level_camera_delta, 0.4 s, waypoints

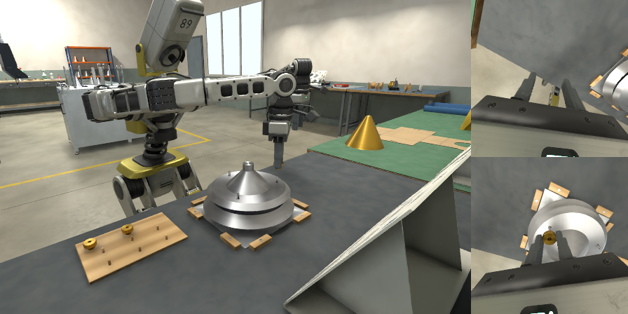R 116 256 676, 0 100 0, -26 0 -97, 26. L 234 222 970, 0 100 0, -51 0 -86, 52. Base. Camera 1224, 0 34 94, 100 1 0

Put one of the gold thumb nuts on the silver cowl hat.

R499526499500500500474 L500500500500500500500 B500500500
